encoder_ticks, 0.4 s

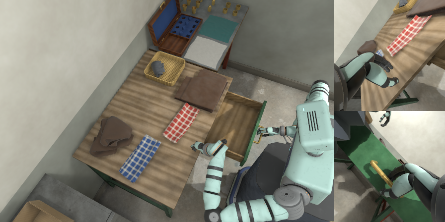R joints -5 72 -75 129 -66 -75 141, 223 -239 702, 55 15 -82, 80 21 57, 30, tips 13 19 104, 18 63 105, 4 60 105. L joints 71 53 -52 119 80 -106 101, 518 113 908, 0 0 -100, -99 13 0, 27, tips 13 -20 104, 18 -59 105, 4 -59 105. Torso joints 185. Base. Camera 410 578 2148, 26 -43 -86, -89 -45 -5
1988,2862,1197,3511,1294,1195,3650,30,13,19,104,18,63,105,4,60,105,2854,2646,1457,3405,2955,843,3192,27,13,-20,104,18,-59,105,4,-59,105,185,0,0,2048

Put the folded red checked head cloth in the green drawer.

1982,2869,1197,3520,1291,1191,3649,31,13,17,105,18,62,105,3,61,105,2854,2646,1457,3406,2955,843,3192,27,13,-20,104,18,-59,105,4,-59,105,185,0,0,2048
